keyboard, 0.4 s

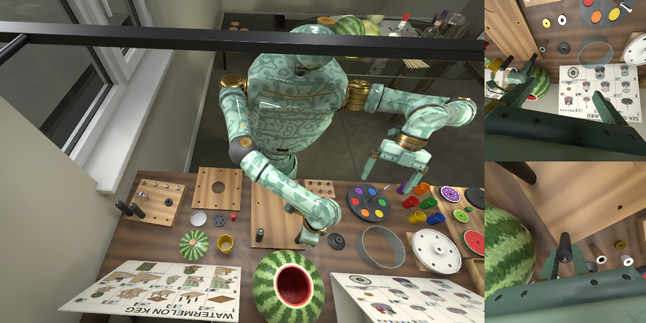R 224 767 215, 0 100 0, 31 0 95, 25. L 441 569 316, -19 86 -47, 92 -1 -39, 110. Base. Camera 877, 1 83 56, 100 -1 0

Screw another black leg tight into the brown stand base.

R> z23
